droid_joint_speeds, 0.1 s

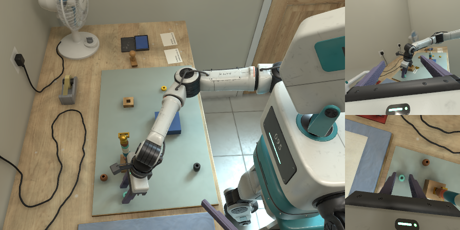R joints 82 13 -87 78 -116 78 59, 597 -20 40, 37 4 -93, 12 -99 0, 46. L joints 1 44 22 134 -77 56 -30, 424 174 293, 56 -83 -7, -83 -55 -6, 128. Torso joints 379. Base. Camera 488 386 1015, -7 -60 -80, -99 11 1

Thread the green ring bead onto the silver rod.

[-0.03, 0.01, -0.02, 0.00, -0.02, -0.03, 0.00, 0.64, 0.00, 0.00, 0.00, 0.00, 0.00, 0.00, 0.00, 0.00, 0.000, 0.000, 0.000, 0.00]
